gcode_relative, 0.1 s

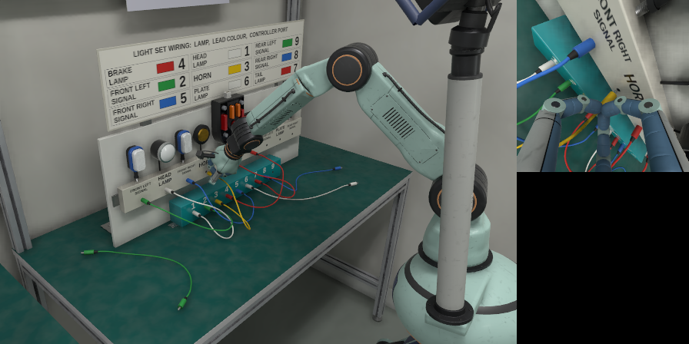R 670 79 136, 63 -11 -77, 30 -88 37, 2, tips 0 -10 133, 6 3 129, -8 6 133. Base. Camera -205 989 774, 54 -71 -44, -79 -62 2

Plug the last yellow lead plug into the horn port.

G91 G1 X2.3 Y-0.6 Z-0.2 A0.0 B0.0 C0.0 S0.0
